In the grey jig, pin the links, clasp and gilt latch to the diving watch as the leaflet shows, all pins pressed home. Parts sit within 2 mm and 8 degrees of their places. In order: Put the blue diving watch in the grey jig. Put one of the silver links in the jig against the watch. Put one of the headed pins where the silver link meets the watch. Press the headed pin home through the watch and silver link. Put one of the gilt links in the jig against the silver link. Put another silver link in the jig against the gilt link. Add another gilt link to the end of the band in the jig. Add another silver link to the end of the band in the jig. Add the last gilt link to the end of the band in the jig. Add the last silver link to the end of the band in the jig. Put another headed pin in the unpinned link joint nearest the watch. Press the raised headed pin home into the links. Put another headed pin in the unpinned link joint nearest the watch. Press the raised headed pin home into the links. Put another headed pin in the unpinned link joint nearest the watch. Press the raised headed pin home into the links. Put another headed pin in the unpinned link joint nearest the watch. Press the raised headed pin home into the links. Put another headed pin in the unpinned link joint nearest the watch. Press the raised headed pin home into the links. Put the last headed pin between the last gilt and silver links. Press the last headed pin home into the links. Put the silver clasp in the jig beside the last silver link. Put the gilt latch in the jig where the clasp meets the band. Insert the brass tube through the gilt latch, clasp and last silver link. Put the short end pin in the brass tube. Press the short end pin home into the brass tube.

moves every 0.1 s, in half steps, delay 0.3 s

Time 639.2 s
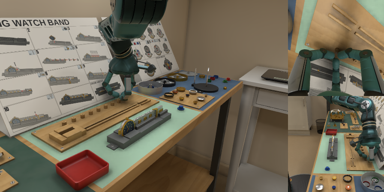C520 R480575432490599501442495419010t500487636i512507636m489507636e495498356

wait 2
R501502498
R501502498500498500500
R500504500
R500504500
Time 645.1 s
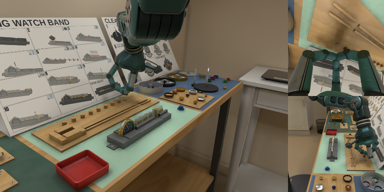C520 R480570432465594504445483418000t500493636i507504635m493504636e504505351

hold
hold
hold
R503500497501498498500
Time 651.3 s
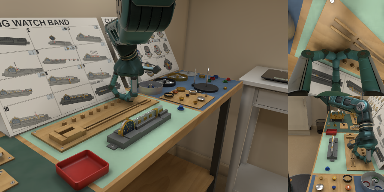C520 R485576431491600501448496415001t500491637i508505637m494503635e498501354

R500492500i496498497m502499499
R498492499t500503498
R501494498t500502499i498499498
R500496500m502499499
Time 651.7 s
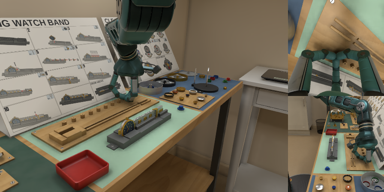C520 R485576431491600500448496415000t500491637i508504637m494503635e498502354

hold
Ri497498498
R502500501t500503498m503498498
Ri496498497
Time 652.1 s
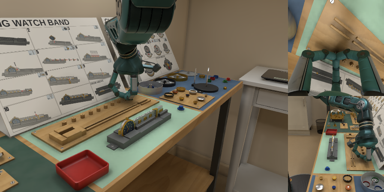C520 R485575431491600500448496415000t500492636i508504636m494504636e498502354

hold
R498500499t500502499i498499499m502499499
Rt500500499i499500499m500500499
Rt500497500i502501500m497502500
Rt500496500i503502500m496503501
Ri503502500
Rt500498500
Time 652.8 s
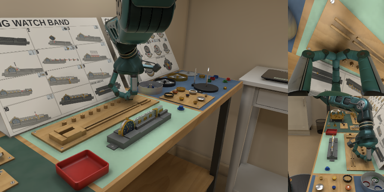C520 R485575431491600500448496415000t500492636i508504636m493504636e498502354

hold
R498500499499500502500
R498502499
R498502499500500504500
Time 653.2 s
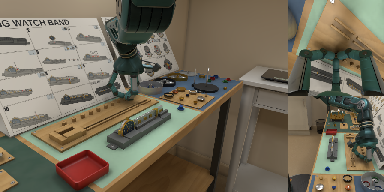C520 R485575431491600500448496415008t500487636i511506636m490506636e498502354

R498502499500500504500
R498504499
R500506500
hold
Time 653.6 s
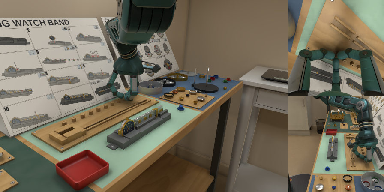C520 R484575431489599500448494415009t500487636i511506636m489506637e498502354

R500504500
hold
hold
R500500500
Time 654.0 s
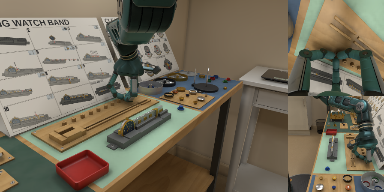C520 R484576431488599500448494415009t500487636i511506636m489506637e498502354

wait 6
Rt500503500i498499500m503499500
Rt500505500i496498500m504497500
Rt500505500m500500499
Rt500501500i499500500m502499499
R500502500t500502497i497498497m505497496
Rt500503496i495497495m506497496
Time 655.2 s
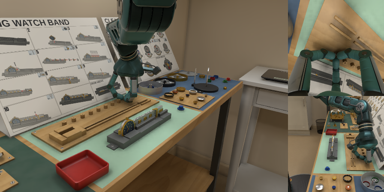C520 R484576431488599500448494415006t500489637i510506637m490506638e498501354

Rt500502498i497498497m503498498
Ri498499498
hold
hold
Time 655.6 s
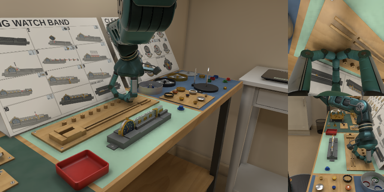C520 R484577431488599500448494415003t500489636i509505636m494504635e498501354

Ri497498498
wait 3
R498498499
hold
R498498499t500503499
R497496501t500503498i496498497m501499499
Ri495497497m502499499
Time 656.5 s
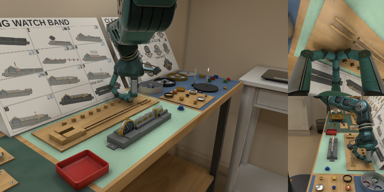C520 R484576431488599500448494415002t500489636i509505636m494504635e498502354

Rt500504498
R501498498t500503498
Rt500502499i498499499m501499500
Rt500501501i499500501m500500502
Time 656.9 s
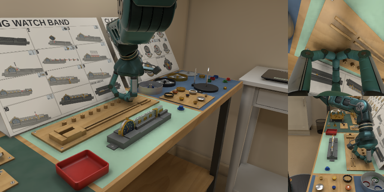C520 R484576431488599500448494415000t500491636i508504635m494504635e498501354

Rt500504501i497498501m502499502
Rt500503500i498499500m501500501
Rt500503498i496498498m503498498
Rt500505496i494496496m506497496
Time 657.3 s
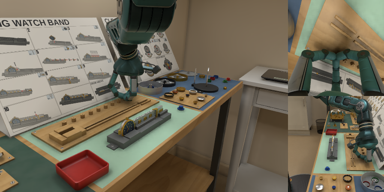C520 R484576431488599500448494415000t500491636i508504636m494504636e498502354

hold
Rt500503498i496498498m504498498
hold
R500500500
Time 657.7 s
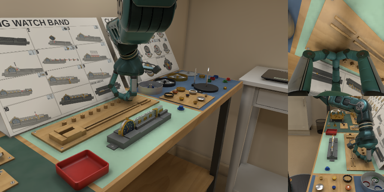C520 R484576431488599500448494415000t500492637i507504637m494504637e498502354

R500498500i496498497
R500496500
R500496500
R500494500
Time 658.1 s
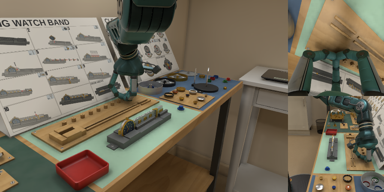C520 R484576431488599500448494415000t500492638i507504637m494504637e498502354

R500492500
R500492500i497498497
R500494500t500502497m503498497
R500494500
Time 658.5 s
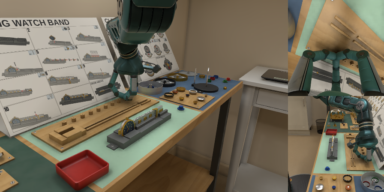C520 R484575431488599500448494415000t500492638i507504637m494504637e499502354

R500494500m503498498
R500494500
hold
Rm502499498
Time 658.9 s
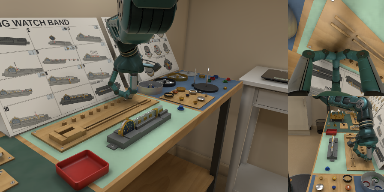C520 R484573431488599500448494415000t500492637i507504637m494504636e499502353

hold
hold
R500500500500506500500
R497502501500512500500t500500499i500500499m500500499
R497502501500516500500t500496500i503502500m496502501
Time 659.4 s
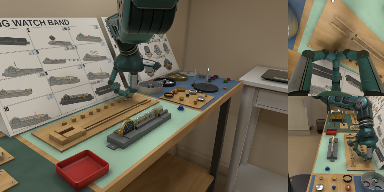C520 R484573431488599500448494415000t500492637i507504636m493504636e499502353

R497504501500520500500t500494500i505503500m494503501
R498504499501522498500t500496500
R496504500501524498500
R496504500498524499500m499500500
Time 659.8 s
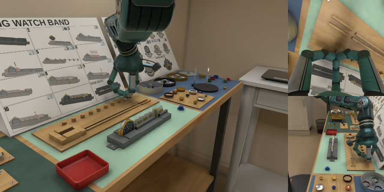C520 R484573431488599501438494421006t500488636i509505636m490506636e497501355

R498504499498524499500
R500504500501522498500t500501500i499500500m501499500
R500506500501520498500
hold
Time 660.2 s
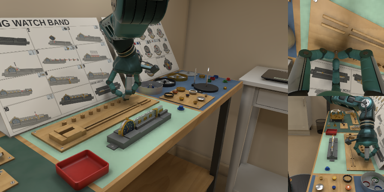C520 R483574432489599503427494432011t500486636i512507636m488507637e496498357

R498502499
hold
R500500500500500500500
hold
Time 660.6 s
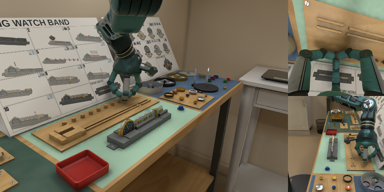C520 R483575432490599504420495441009t500487636i511507636m489506637e494495359

hold
R500502500
hold
R500502500
R500502500
R500504500
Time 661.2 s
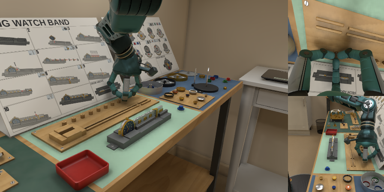C520 R483575432490599504420495440009t500487636i511507636m489506637e494495359

hold
hold
hold
hold
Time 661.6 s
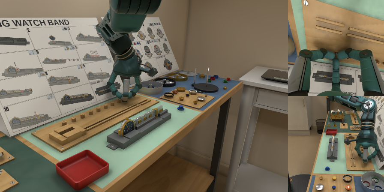C520 R483576432490599504420495440009t500487636i511507636m489506637e493494360

hold
hold
R499500497
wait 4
Ri496498500m505497500
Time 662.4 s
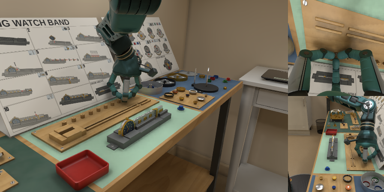C520 R483576431490599504420495440009t500487636i511507636m489506637e494494360

hold
Ri496498500m505497500
Ri496497500m504498499
Ri499500500m501499499
Rt500503498i497498497m503498496
Rt500504498i496497496m505497496
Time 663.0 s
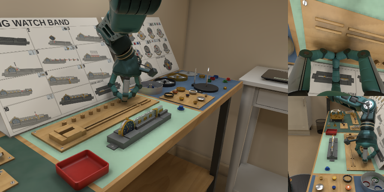C520 R483576431490599504420495440004t500487636i508505637m493504637e494494360

hold
Rt500503501i497498501m502499500
Rt500501501
Ri498499499m503498498
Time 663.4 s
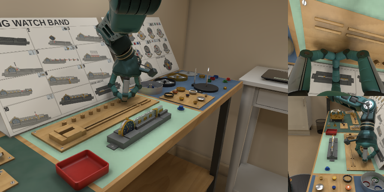C520 R483576431490599504420495440000t500490635i507504636m494503636e494494360

Rt500501498i497498496m505497496
Rt500502498
Rt500503498i495497496m506496496
hold
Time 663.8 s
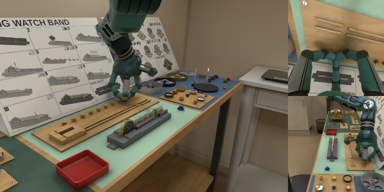C520 R483576431490599504420495440000t500490637i506504637m493504638e494494360

hold
Rt500501499i497498498m502499498
Rt500500499i500500499m499500500
Rt500499500i501501500m499501500
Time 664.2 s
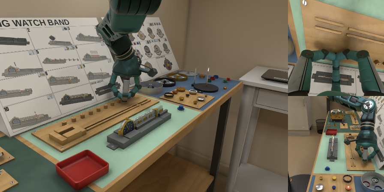C520 R483576431490599504420495440000t500491636i507504636m495503636e494494360

Rt500498500i502501500m498501500
Rt500496500i503502500m496502500
Rt500498500i503502500m495503500
Rt500499501
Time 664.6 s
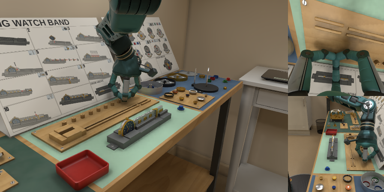C520 R483576431490599504420495440000t500490635i507504636m495503636e494494360

hold
hold
hold
hold
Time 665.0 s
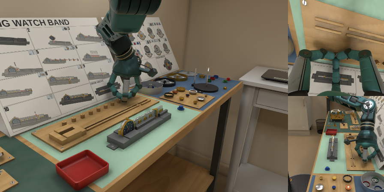C520 R483576431490599504420495440007t500488636i510506636m490506636e494494360

Rt500499500
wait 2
Rt500498500i502501500m498501500
hold
Rt500499500
R500498500
R497498501
hold
R497500501
hold
